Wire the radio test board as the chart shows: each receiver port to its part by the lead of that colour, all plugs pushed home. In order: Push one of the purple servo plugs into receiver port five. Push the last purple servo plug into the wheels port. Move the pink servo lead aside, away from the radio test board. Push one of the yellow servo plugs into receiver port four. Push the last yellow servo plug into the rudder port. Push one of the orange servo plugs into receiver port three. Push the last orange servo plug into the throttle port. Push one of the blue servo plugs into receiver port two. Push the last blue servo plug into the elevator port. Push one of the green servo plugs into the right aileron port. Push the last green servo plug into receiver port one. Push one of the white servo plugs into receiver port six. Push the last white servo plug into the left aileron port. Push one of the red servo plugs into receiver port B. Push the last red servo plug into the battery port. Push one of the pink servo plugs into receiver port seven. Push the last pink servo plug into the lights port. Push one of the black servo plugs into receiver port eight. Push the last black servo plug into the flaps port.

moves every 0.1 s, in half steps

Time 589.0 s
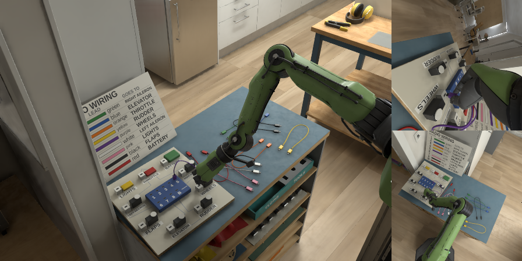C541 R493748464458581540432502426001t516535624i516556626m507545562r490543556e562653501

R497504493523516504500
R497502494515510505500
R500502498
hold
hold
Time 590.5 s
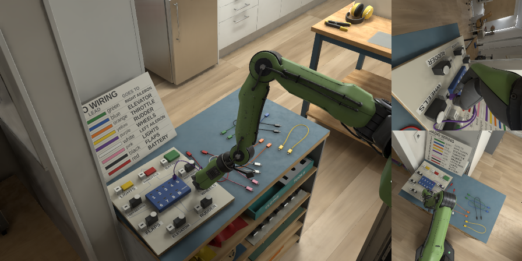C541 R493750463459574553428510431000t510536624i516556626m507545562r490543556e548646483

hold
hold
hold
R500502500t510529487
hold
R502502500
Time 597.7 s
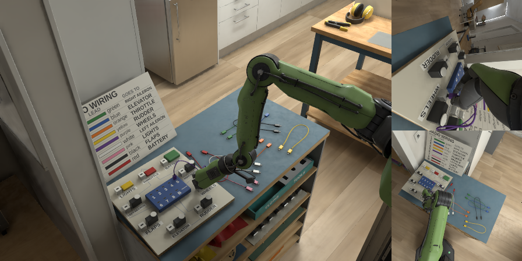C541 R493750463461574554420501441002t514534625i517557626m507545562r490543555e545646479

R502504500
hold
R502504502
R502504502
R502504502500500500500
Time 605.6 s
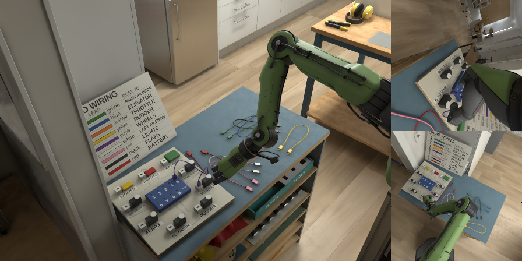C541 R513739461463581545430508429029t516516608i516577608m506543574r490541566e565643505

R495534485475482478500t501512499i501488500
R498528488474482481500i501495500
R500522492474484481500i501495500
R503516495474484481500t500502500
R506512497476482480500t500495499i501494498r500500499
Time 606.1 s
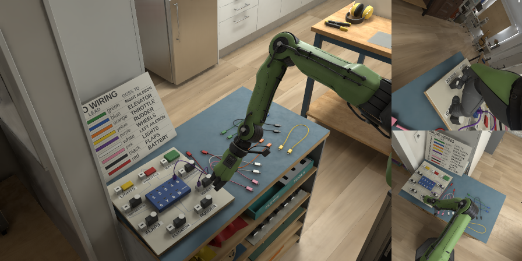C541 R512748457475595518444501417009t517530606i518565608m506543574r490541566e567645506

R510508500476482480500t500498500i500499500r500499500
R513504504475484478500t500501499i500498499
R516498509475484478500t501509497i501494497m500500498r500500498
R519492515475484478500t500501500i500499500m500500501r500501500
R524488518475486478500t500504499i500497499m500500499r500501499
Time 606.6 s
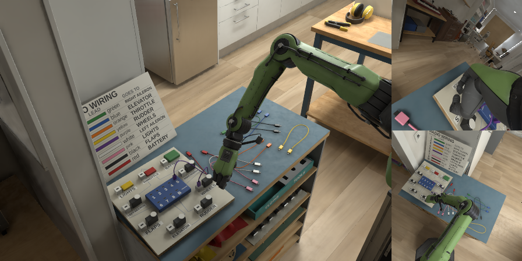C541 R516748458490599496456492411004t518532604i519559605m506543573r490540565e568647507

R527486521477486478500t500498502i499504502m500500501r500500501
R529482525475486478500
R534482530475488478500
R542498537476496480500
R550518537482506483500
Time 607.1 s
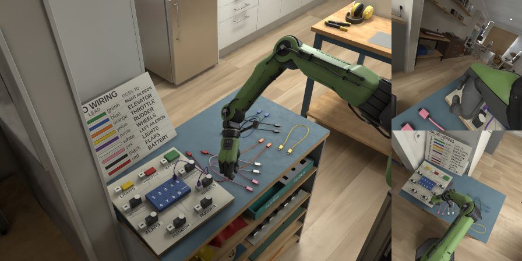C541 R524745463510596475463480409007t518531606i518563607m506543574r490540566e572651510

R549542523496514491500
R542556506512516498500
R532556496519514502500
R523542493517510503500
R511524496
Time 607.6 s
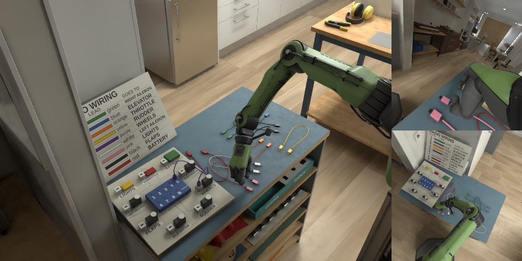C541 R535757467511597477452485414007t518531606i518563607m506543574r490540566e578656513

R504508499504502501500
hold
hold
hold
R500500500
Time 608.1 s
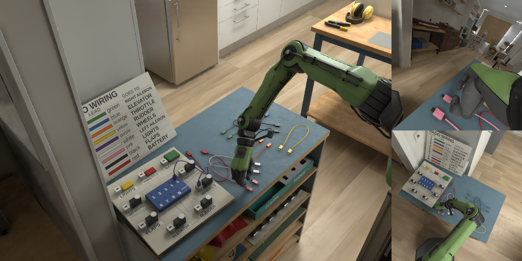C541 R536758467511597479451486414007t518531606i518563607m506543574r490540566e579656513

R500502502501504496500
R501502504501514485500
R501502504500522478500
R498500502501526475500
R500500502501526473500
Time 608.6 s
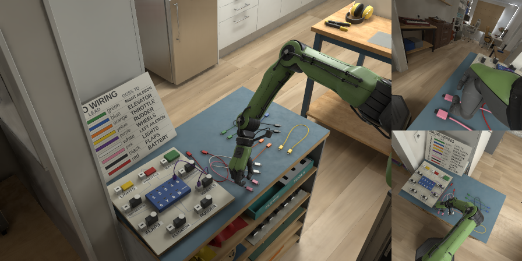C541 R536758468522595477437496423007t518531606i518563607m506543574r490540566e577655512

R501500504501526475500
R501502504502520481500
R500502502502510489500
hold
R500500500
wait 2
B500500501
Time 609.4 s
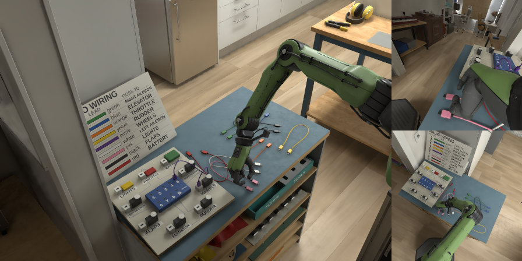C541 R537758468530592475428504430007t518531606i518563607m506543574r490540566e575654511

B500500509
B500500522
B500500531
R497500496 B500500525
hold
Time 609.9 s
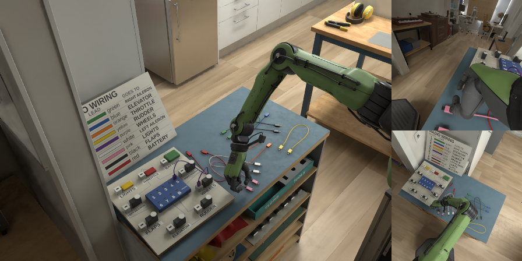C541 R533758461531592476433504426007t518531606i518563607m506543574r490540566e568654506

R502500502
R503500504
hold
hold
hold
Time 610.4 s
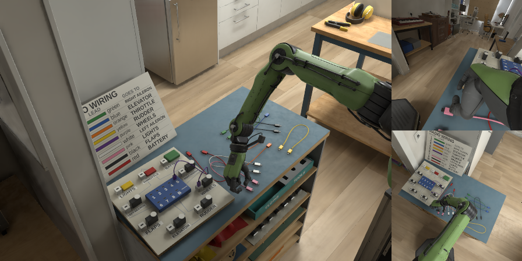C541 R533758460532592477433504425007t518531606i518563607m506543574r490540566e568654506

R500496500
R502486500e500486500
R502474500e500474500
R502470500e500470500
R500478500e500478500
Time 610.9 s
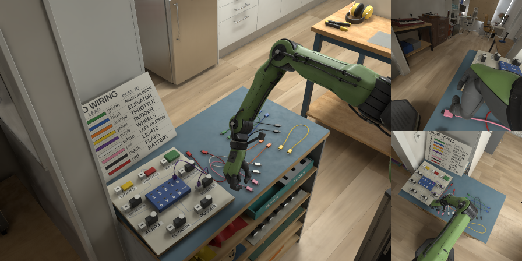C541 R533754460532592477433504425007t518531606i518563607m506543574r490540566e568649506

hold
hold
R500502502
R506506509503494504500
R511512516504488509500
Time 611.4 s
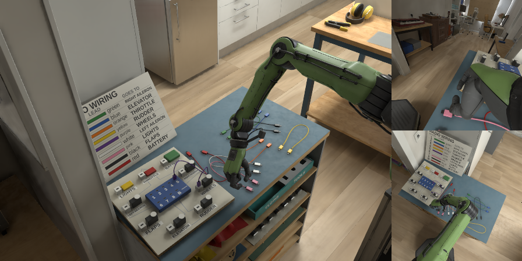C541 R533754461531592478434504425007t518531606i518563607m506543574r490540566e568649506

R514516520505484513500
R514516522505482513500
R512514522504484511500
R510512518504488509500
R506508511503494506500
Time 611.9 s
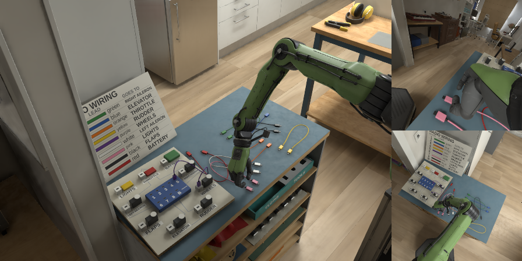C541 R536758467524596485445500416007t518531606i518563607m506543574r490540566e570650507

R503504506
hold
hold
R505512495503506506500
R510522490507510513500
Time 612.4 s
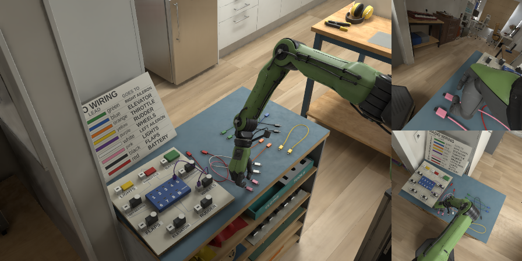C541 R536759467522597486445501417007t518531606i518563607m506543574r490540566e571651508

R512528489511514516500
R509526492514514518500
R505524495512514518500
R502520498509512517500
R500516500505510515500
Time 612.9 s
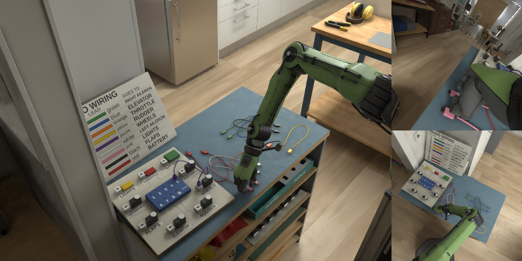C541 R538766466506600494435500424007t518531606i518563607m506543574r490540566e581657512

R500512500502506512500
R502508500502504508500
hold
hold
Rt501499501
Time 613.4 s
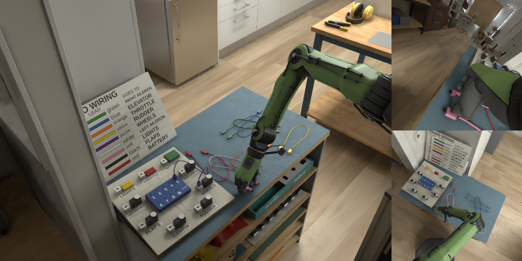C541 R537766465501600497433498426007t517531606i518563607m506543574r490540566e584660513

hold
Rt501504501i500496501
Rt501505500
Ri500495500
Ri501494500
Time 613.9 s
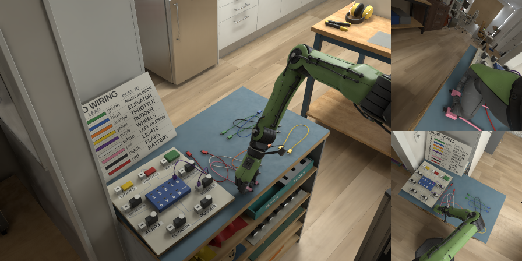C541 R538766465501600497433498426004t516532607i518559608m506543574r490540566e584660513

Ri501494500
Rt501502499i500499499
Ri500498498
Rt502504498i501496497m500500497r500500497
hold
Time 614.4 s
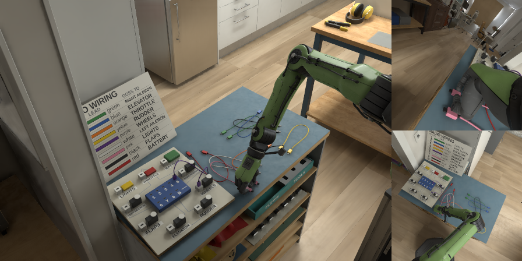C541 R537767465501600497433498426002t517534606i519558608m506543572r490540564e584660513

Rt501502499m500500497r500500497
R501504504496500501500m500500497r500500497
R501498504497496494500m500500497
R500490502493492487500m500500497r500500497
R498480498488488482500
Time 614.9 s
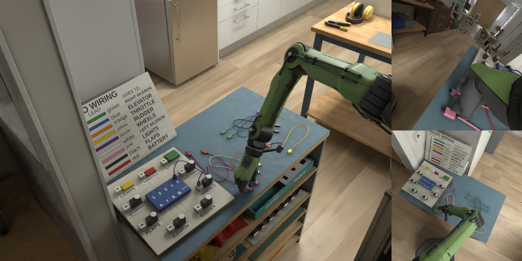C541 R538766466505600495435499424002t518534606i519557608m506543568r490540560e581658512

R498472498482486481500m500500497r500501497
R499466496478484482500
R502464498478486482500
R502476500486490489500m500501498r500501499
R500490500
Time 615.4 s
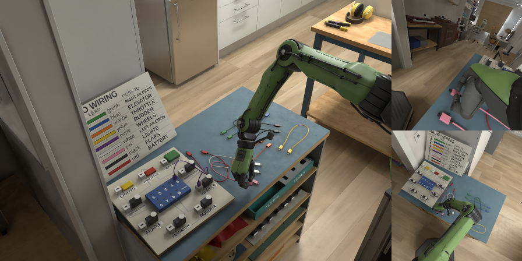C541 R538758465521596480444495417002t518534606i519557608m506544564r490542557e574653509

hold
hold
hold
hold
R496484509495496493500
R491468516488490488500
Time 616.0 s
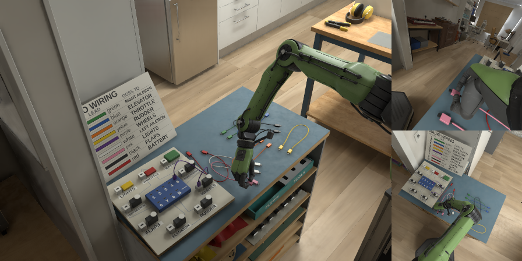C541 R538757465523595479445495417002t518534606i519557608m506544564r490542557e573652509

R490462520485484495500
R490462520484482501500
R487454527484480501500
R480442534487478496500
R472436542492482491500
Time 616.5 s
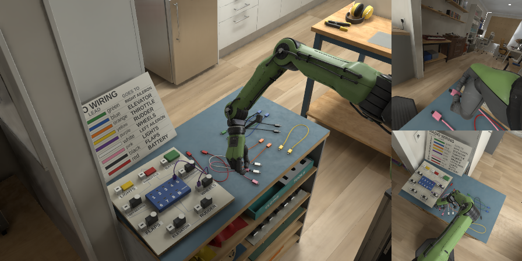C541 R534746472530591471459484410002t518534606i519557608m506544564r490542557e570650507

R465434550496490489500
R460436555500500488500
R457438559504508489500
R455440562507514493500
R455442560507516495500
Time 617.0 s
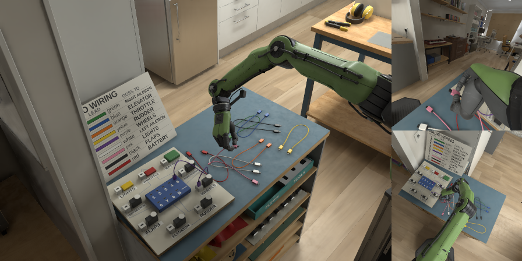C541 R525731484537588471458488410002t518534606i519557608m506544564r490542557e565646504

R459450553507516497500
R466458543506514499500
R480476524504510499500
hold
R500500500t499502498
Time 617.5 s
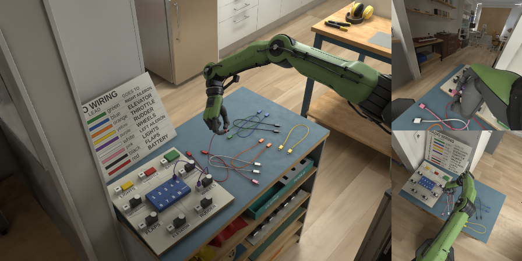C541 R517721495535589471448493415002t518534606i519557608m506544564r490542557e564645503

hold
hold
hold
hold
hold
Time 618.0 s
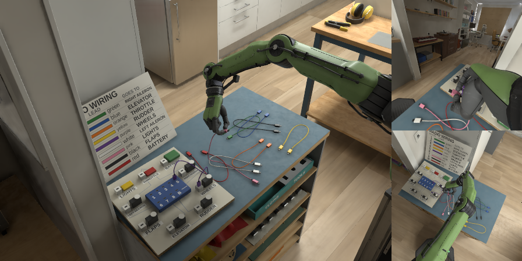C541 R517721495535589471448493415002t517534606i519557609m506544564r490542557e564645503

hold
hold
hold
hold
hold
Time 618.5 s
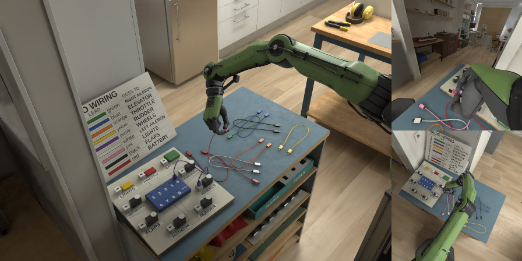C541 R517721495535589471448493415002t517534606i519557609m506544564r490542557e564645503

hold
hold
hold
hold
hold
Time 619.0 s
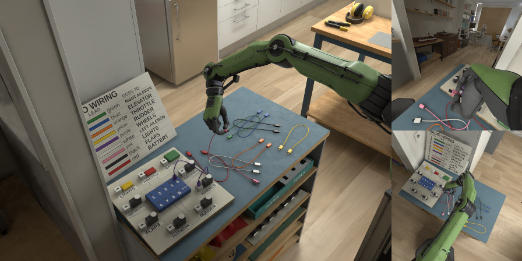C541 R517721495535589471448493415002t517534606i519557609m506544564r490542557e564645503

R492484514495504507500
R483470528492510514500
R479460539497510515500
R477456541502508512500
R475454541504506511500
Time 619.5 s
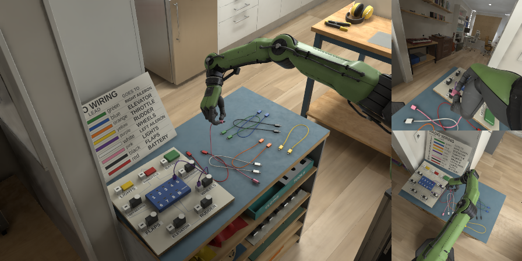C541 R513714502525591467444486418002t517534606i519557609m506544564r490542557e566646504

R475454541506508511500
R475454541507510513500
R478452543505510515500
R478454543505512517500
R476454543505514517500
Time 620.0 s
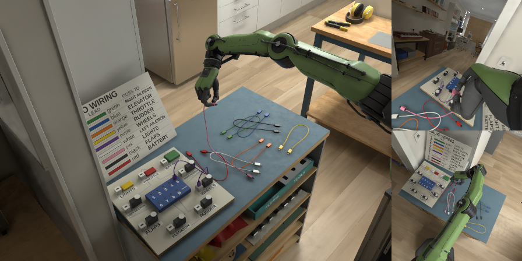C541 R506702513511595470439483423002t517534606i519557609m506544564r490542557e565645504

R475454541506514519500
R477454541506514519500
R479458539504514520500
R481462536504514520500
R488478523502510512500
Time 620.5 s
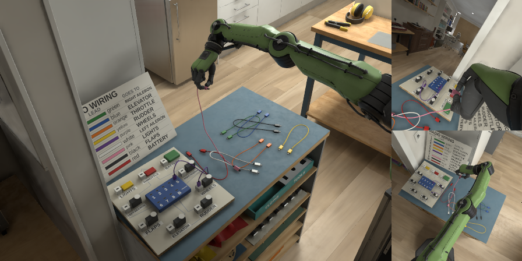C541 R499691524491596474433475430002t517534606i519557609m506544564r490542557e566644504

R496492509
hold
hold
hold
hold
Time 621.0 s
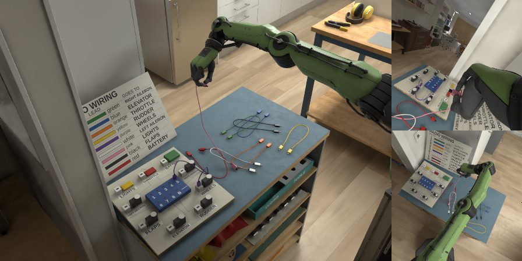C541 R499690525489596475432474431002t517534606i519557609m506544564r490542557e566644504

hold
hold
R500498498
R500492498e500492500
R500478500e500480500
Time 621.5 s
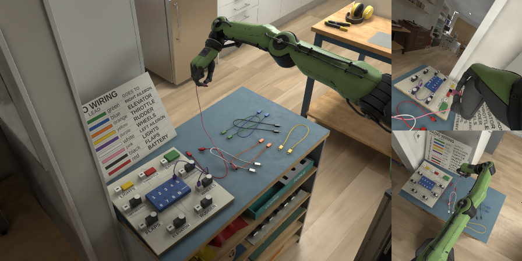C541 R499690525489596475432474431002t517534606i519557609m506544564r490542557e566644504

R500464500e500466500
R500450498e500456498
R502446498e498452498
R502448500e500454500
R500456500e500456500
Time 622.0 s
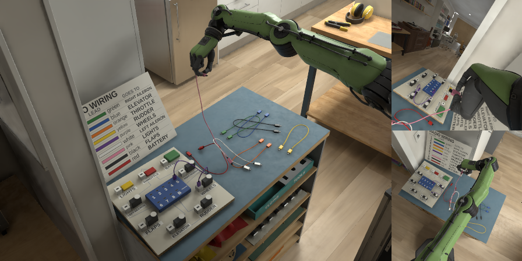C541 R499678525489596475432474431002t517534606i519557609m506544564r490542557e565633504

R500456500e500458500
R500458498e500458500
R500458498e500458500
R502458498e500458500
R502458500e500458502
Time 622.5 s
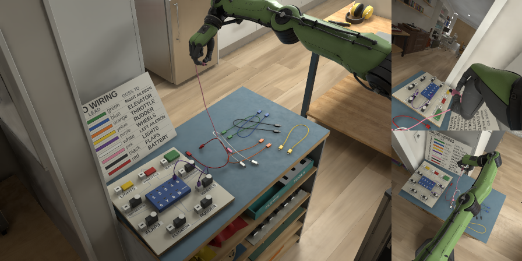C541 R499667525489596475432474431002t517534606i519557609m506544564r490542557e565622504

R502466500e502460502
R500480500e503472504
hold
hold
hold
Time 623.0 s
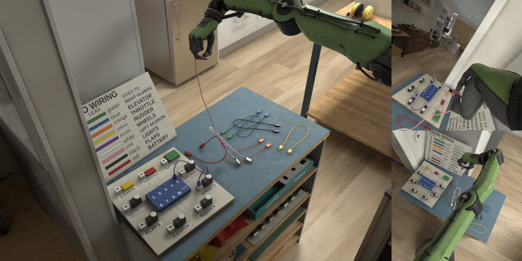C541 R499662525489596475432474431002t517534606i519557609m506544564r490542557e566617504

hold
hold
hold
hold
hold
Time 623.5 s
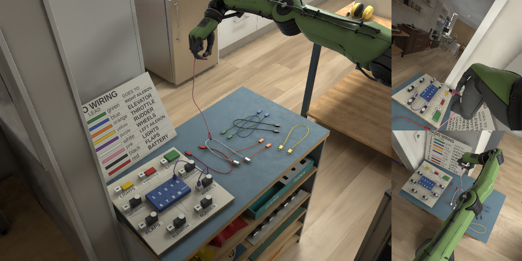C541 R499662525489596475432474431002t517534606i519558609m506544564r490542557e566617504

hold
hold
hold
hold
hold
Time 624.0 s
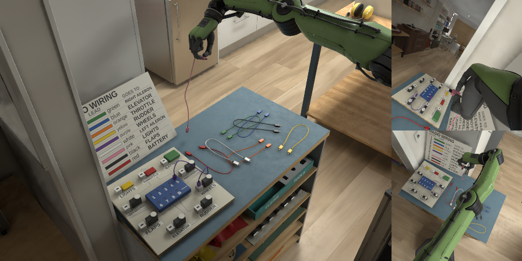C541 R499662525489596475432474431002t517534606i519558609m506544564r490542557e566617504

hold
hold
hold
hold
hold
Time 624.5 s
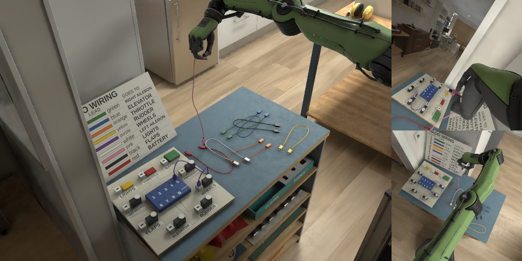C541 R499662525489596475432474431002t517534606i519558609m506544564r490542557e566617504

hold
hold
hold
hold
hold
